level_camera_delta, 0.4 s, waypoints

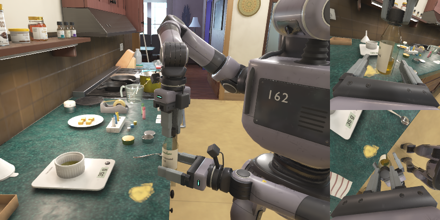R 22 277 627, -1 100 1, 71 0 70, 27. L 20 383 627, -89 0 46, 46 0 89, 85. Camera 468, 1 33 95, 100 -2 0

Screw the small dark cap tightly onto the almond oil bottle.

R457503538500478500473 L555500471500500500501
